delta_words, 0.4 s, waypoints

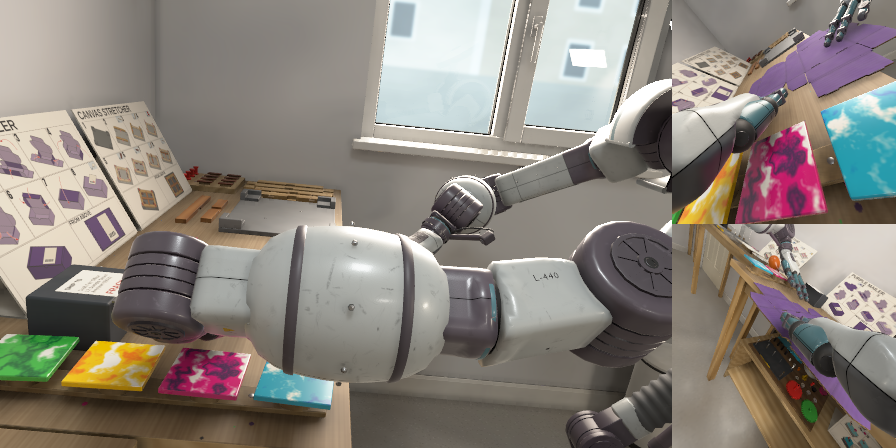R 163 427 902, -17 97 -15, -81 -23 -54, 36, tips 73 128 92, 38 177 120, 5 191 124. L -142 404 569, -3 99 14, 17 14 -98, 33, tips 73 -128 92, 37 -173 125, 6 -190 126. Base. Camera 1227, 3 28 96, 99 -10 0

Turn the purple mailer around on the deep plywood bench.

R left 2 up 6 away 2 tipaway 1 tipright 2 close 7i500500499m505486514 L down 1 open 1t500500500i501496494m500500499 B500500500
